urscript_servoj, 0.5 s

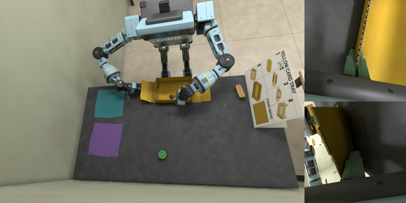R joints 87 71 -74 108 -42 49 8, 454 -218 835, 4 88 -47, -2 -47 -88, 0. L joints 110 22 -83 82 -85 71 -36, 560 14 822, -5 -42 -90, -100 5 4, 3. Torso joints 343. Base. Camera 1021 103 2036, -36 -20 -91, -2 98 -21
servoj([1.5159, 1.2448, -1.2846, 1.8901, -0.7396, 0.8596, 0.1442]) # right
rq_move(255) # right
servoj([1.9146, 0.3901, -1.4570, 1.4326, -1.4787, 1.2361, -0.6273]) # left
rq_move(249) # left
set_torso([0.343])
set_base([0.000, 0.000, 0.0000])

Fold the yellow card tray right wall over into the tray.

servoj([1.5364, 1.2124, -1.2890, 1.9157, -0.7764, 0.8253, 0.2093]) # right
servoj([1.9032, 0.4026, -1.4728, 1.4640, -1.5271, 1.1960, -0.6077]) # left
rq_move(255) # left
set_base([0.000, 0.000, 0.0003])
